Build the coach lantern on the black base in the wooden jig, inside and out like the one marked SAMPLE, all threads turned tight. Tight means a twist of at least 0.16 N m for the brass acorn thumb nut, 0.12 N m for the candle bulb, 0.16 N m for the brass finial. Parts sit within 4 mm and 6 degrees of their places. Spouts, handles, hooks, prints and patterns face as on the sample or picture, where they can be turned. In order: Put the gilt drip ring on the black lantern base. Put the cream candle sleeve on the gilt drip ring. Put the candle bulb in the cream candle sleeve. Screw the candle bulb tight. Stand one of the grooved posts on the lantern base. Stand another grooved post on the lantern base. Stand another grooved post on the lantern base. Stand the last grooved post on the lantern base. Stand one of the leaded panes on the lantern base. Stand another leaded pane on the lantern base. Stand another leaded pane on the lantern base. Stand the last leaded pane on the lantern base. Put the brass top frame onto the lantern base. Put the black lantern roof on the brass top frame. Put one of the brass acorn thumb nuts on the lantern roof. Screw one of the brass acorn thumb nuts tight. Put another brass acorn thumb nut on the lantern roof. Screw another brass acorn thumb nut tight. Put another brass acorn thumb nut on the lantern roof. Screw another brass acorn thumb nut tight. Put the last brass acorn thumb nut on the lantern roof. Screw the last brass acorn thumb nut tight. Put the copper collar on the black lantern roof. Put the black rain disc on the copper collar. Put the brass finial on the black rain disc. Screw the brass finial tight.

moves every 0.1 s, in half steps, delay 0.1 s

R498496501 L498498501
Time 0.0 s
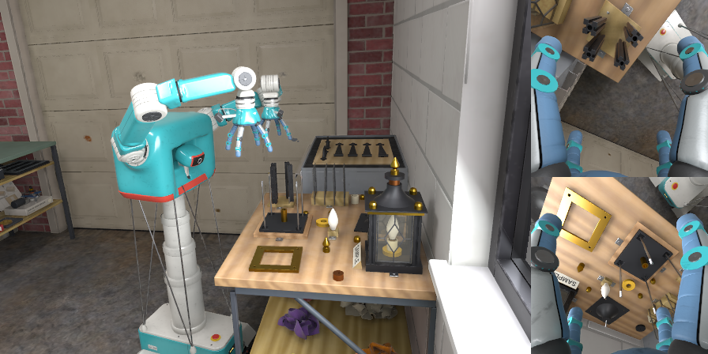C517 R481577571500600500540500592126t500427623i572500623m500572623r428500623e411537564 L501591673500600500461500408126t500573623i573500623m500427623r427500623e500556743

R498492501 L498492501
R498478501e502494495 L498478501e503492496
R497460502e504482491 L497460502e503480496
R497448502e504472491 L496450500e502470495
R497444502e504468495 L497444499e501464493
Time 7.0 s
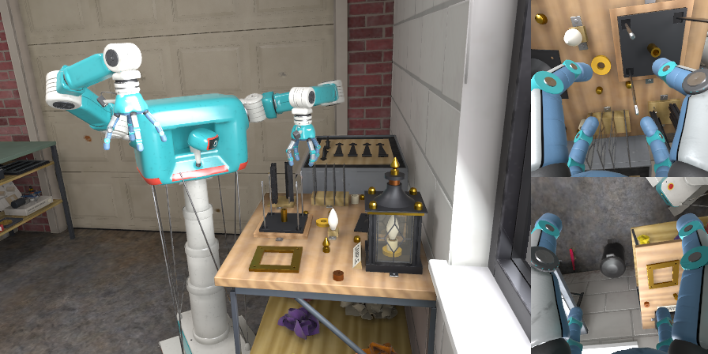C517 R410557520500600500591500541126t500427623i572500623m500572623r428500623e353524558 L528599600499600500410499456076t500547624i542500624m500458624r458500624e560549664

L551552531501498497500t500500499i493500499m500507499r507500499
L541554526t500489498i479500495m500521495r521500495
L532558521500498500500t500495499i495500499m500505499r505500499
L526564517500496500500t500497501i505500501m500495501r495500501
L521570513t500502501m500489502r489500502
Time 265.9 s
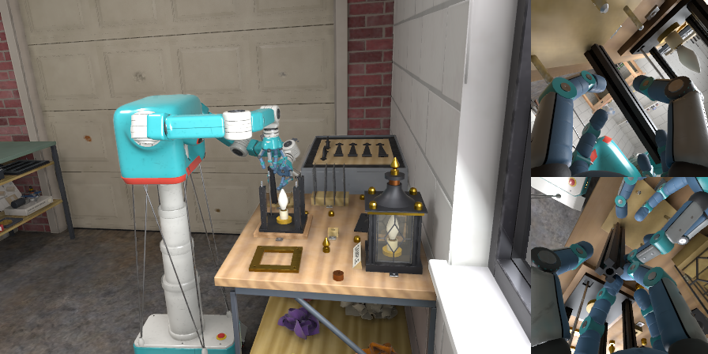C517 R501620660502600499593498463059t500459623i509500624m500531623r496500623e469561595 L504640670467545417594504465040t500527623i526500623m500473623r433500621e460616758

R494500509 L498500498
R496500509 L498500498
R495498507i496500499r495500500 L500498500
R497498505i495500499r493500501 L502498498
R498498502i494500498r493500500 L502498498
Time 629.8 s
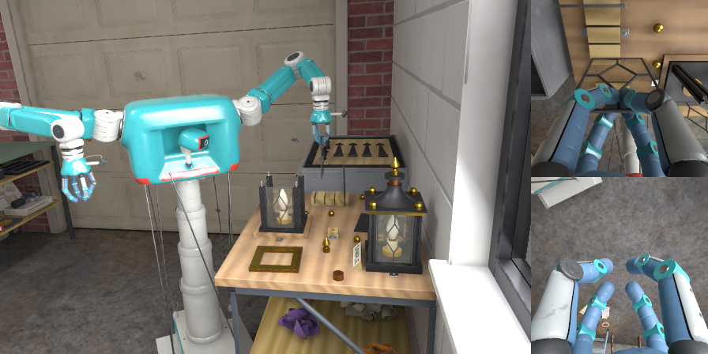C517 R349606558500600500427500432022t500482623i518500624m500518624r483500623e285543591 L548593652500600500554500416002t500508623i508500622m500493623r493500623e534525722

L461456427
L458456419
L455456416
L455454416
L455456416e544556374
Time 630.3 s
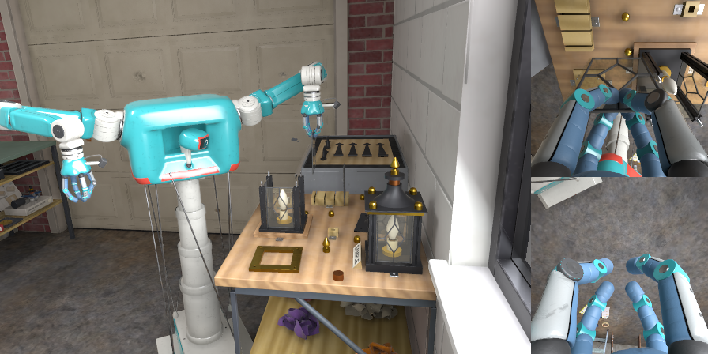C517 R349606558500600500427500432022t500482623i518500624m500518624r483500623e285543591 L537581632500600500554500416002t500508623i508500622m500493623r493500623e549536703

L455460416e524536372
L455468421m499522485e507510389
L460478429i479501486m499522485e495494410
L467488444i479501486m499522485r525501483e489482434
L476500456i479501486m499522485r525501483e491486457
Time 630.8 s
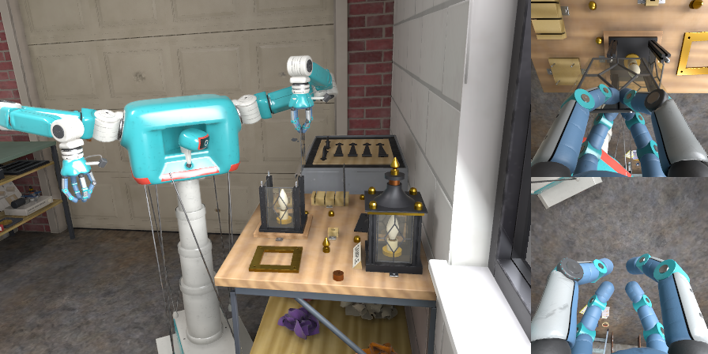C517 R349606558500600500427500432022t500482623i518500624m500518624r483500623e285543591 L526572610500600501554500416002t500508623i508500622m500493623r493500623e555544672

L483510470i479501486m498522485r525501483e493490475
L490518484i479501485m498522484r525501482e498500488
L495516493i479501485m498522484r525501482
L497508499498502501500i479501485m498522484r525501482
Li479501485m498522484r525501482
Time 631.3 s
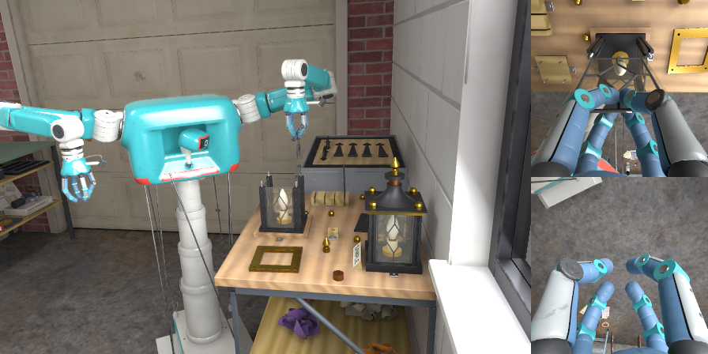C517 R349606558500600500427500432022t500482623i518500624m500518624r483500623e285543591 L522575603500600500554500416002t500508623i508500622m500493623r493500623e553542665

Lt499484490i479501485m498522484r525501482
Lt499484490i479501485m498522484r525501482
L501502502t499484490i479501485m498522484r525501482
L500510500500498500500t499484490i479501485m498522484r525501482
L497516499t499484490i479501486m498522485r525501482
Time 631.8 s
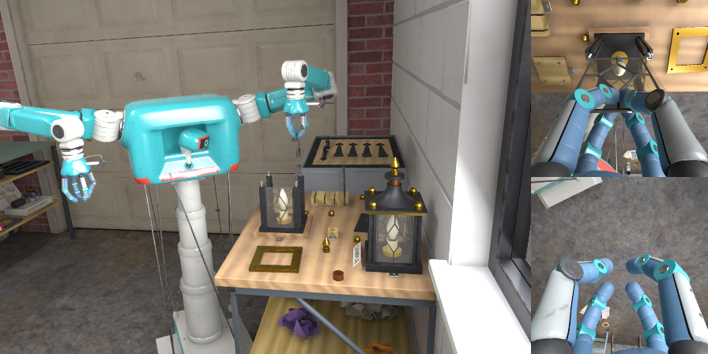C517 R349606558500600500427500432022t500482623i518500624m500518624r483500623e285543591 L522576603500600500553500415002t500508623i508500622m500493623r493500623e553542665

L497520497t499484490i479501486m498522485r525501482
L497518499t499484490i479501486m498522485r525501482
L498512501t499484490i479501485m498522484r525501482
L498508501t499484490i479501485m498522484r525501482
L500510500t499484490i479501486m498522485r525501482
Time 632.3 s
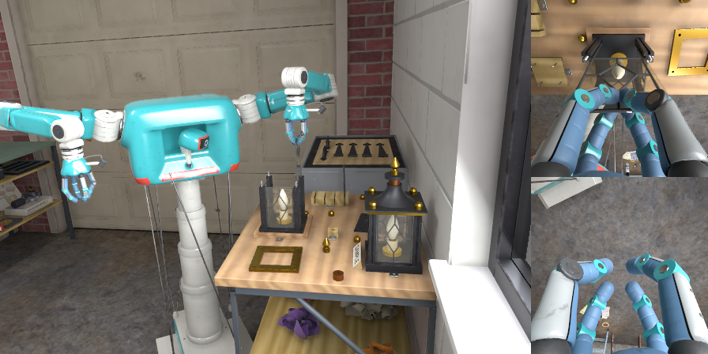C517 R349606558500600500427500432022t500482623i518500624m500518624r483500623e285543591 L521581602500600500554500416002t500508623i508500622m500493623r493500623e554544665

L500510500t499484490i479501486m498522485r525501482
L501510502t499484490i479501486m498522485r525501482
L499506503t499484490i479501486m498522485r525501482
Lt499484490i479501486m498522485r525501482
Lt499484490i479501486m498522485r525501482
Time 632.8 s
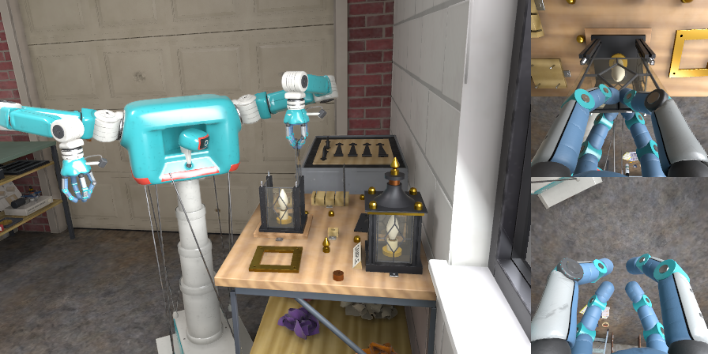C517 R349606558500600500427500432022t500482623i518500624m500518624r483500623e285543591 L521584602500600500554500416002t500508623i508500622m500493623r493500623e554545665

Lt499484490i479501486m498522485r525501482
Lt499484490i479501486m497522485r525501482
L499506503t499484490i479501486m497522485r525501482
L499520504497500499500t499484490i479501486m497522485r525501482
L500538506496500499500t499484490i479501486m497522485r525501482
L501556508t499484490i479501486m497522485r525501482
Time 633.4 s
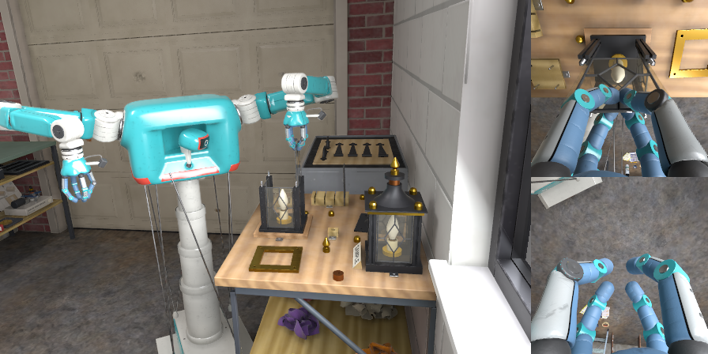C517 R349606558500600500427500432022t500482623i518500624m500518624r483500623e285543591 L521587602500600499554499416002t500508623i508500622m500493623r493500623e554546666

L502570506498500501500t499484490i479501486m497522485r525501482
L501576504t499484490i479501486m497522485r525501482
L501576502t499484490i479501486m497522485r525501482
L498576501t499484490i479501486m497522485r525501482
L498568501t499484490i479501486m497522485r525501482
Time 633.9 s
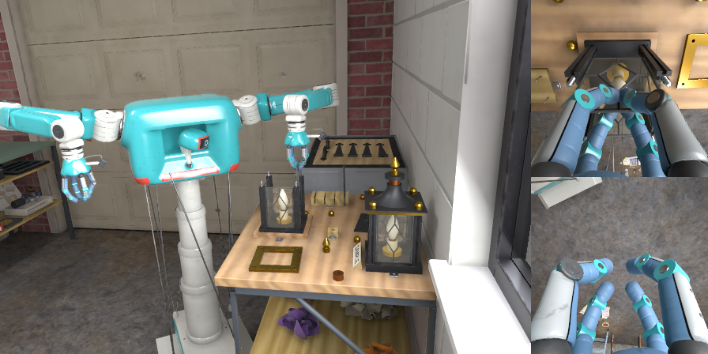C517 R349606558500600500427500432022t500482623i518500624m500518624r483500623e285543591 L521606603500600498554498416002t500508623i508500622m500493623r493500623e556553669

L499558503t499484490i479501486m497522485r525501482
L499542503t499484490i479501486m497522485r525501482
L501524502t499484490i479501486m497522485r525501482
L500510500t499484490i479501486m497522485r525501482
Lt499484490i479501486m497522485r525501482
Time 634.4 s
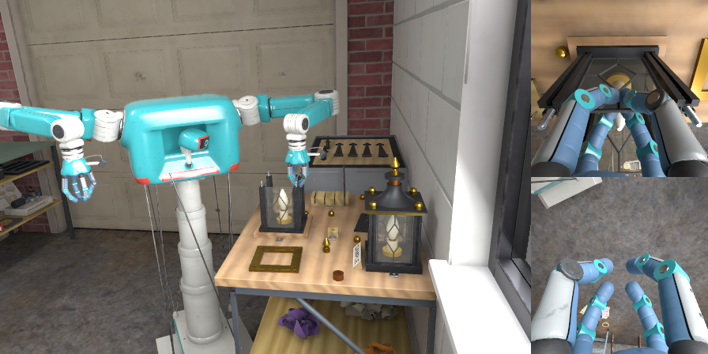C517 R349606558500600500427500432022t500482623i518500624m500518624r483500623e285543591 L521620603500600497554498416002t500508623i508500622m500493623r493500623e556559668

L499500503t499484490i479501486m497522485r525501482
Lt499484490i480501486m497522485r525501482
Lt499484490i480501486m497522485r525501482
Lt499492495i489501493m498512493r514501492
Lt500499500i499500500m500501500r501500500
Lt500501500i501500500m500499500r499500500
Lt500502500i502500500m500497500r498500500
Lt500503499i503500499m500497499r497500499
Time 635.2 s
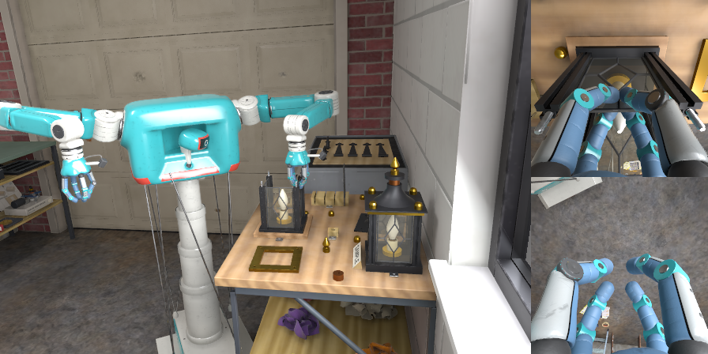C517 R349606558500600500427500432022t500482623i518500624m500518624r483500623e285543591 L521620603500600497554498416005t500510624i510500623m500491623r491500624e556559668

Lt500508500i508500500m500492500r490500499
Lt500512500i513500500m500488500r486500499
Lt500509500i510500501m500490500r489500500
Lt500504500i505500501m500494500r494500500
Lm500498500r499500500
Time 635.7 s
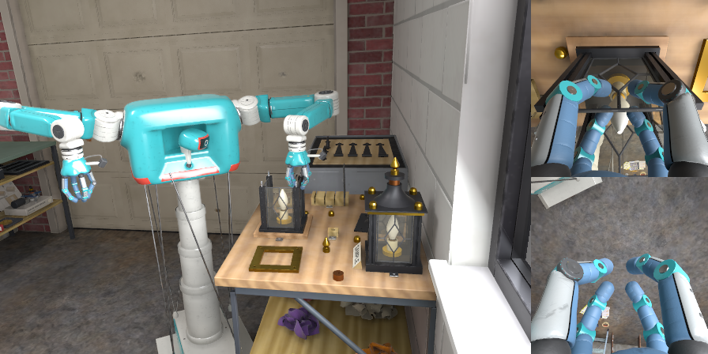C517 R349606558500600500427500432022t500482623i518500624m500518624r483500623e285543591 L521621603500600497554498416027t500521623i521500623m500480623r479500623e556559668

L500488500
L500474500
L501460502
L501448504
L505442509
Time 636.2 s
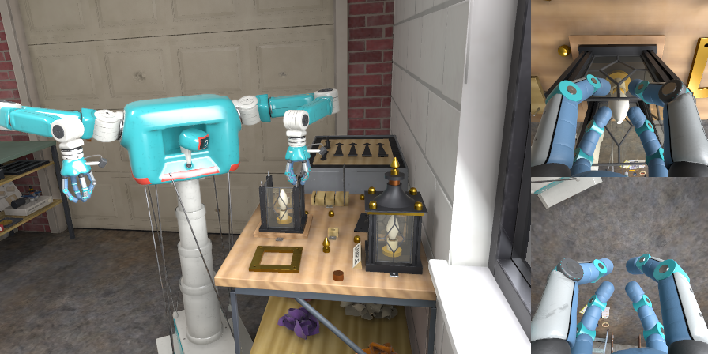C517 R349606558500600500427500432022t500482623i518500624m500518624r483500623e285543591 L522615603500600497554498416028t500521623i521500623m500479623r479500623e556558668

L512446515
L519456523
L526468531502500499500
L533480539
L540492547
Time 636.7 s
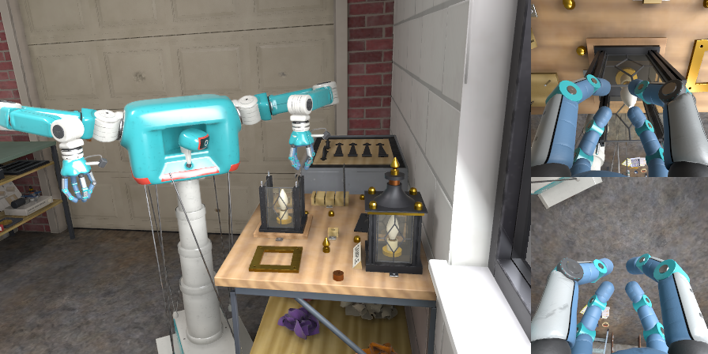C517 R349606558500600500427500432022t500482623i518500624m500518624r483500623e285543591 L526604609500600498554498416028t500521623i521500623m500479623r479500623e556551675

L550504556
L560514568
L566518576503500501500
L569518579
L568518578
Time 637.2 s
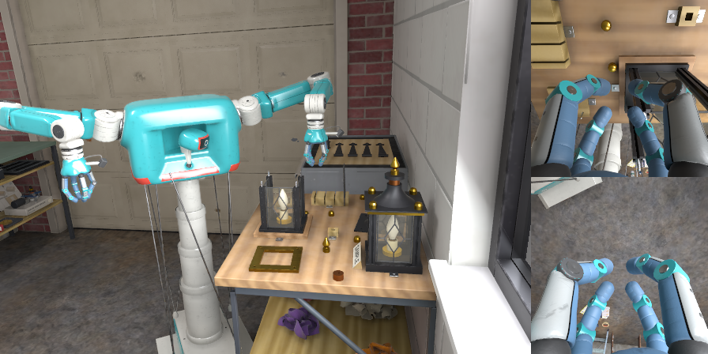C517 R349606558500600500427500432022t500482623i518500624m500518624r483500623e285543591 L542607626500600499554499416028t500521623i521500623m500479623r479500623e554544695

L568518578
L571518579
L571518579502500499500
L568518576e475480537
L562516571
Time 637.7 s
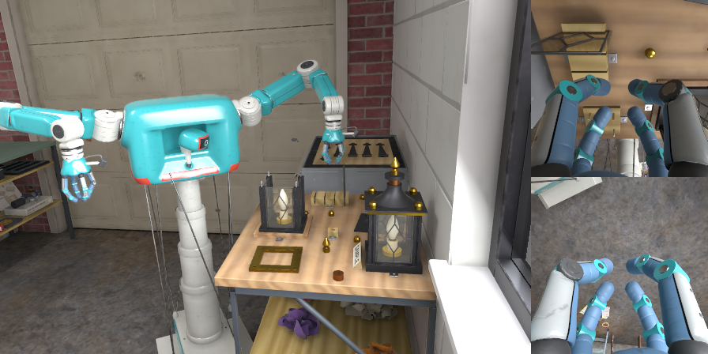C517 R349606558500600500427500432022t500482623i518500624m500518624r483500623e285543591 L561612646500600500554500416028t500521623i521500623m500479623r479500623e544533711

L551512558
L536508542
L521504524
L508502510502500499500
L501498502
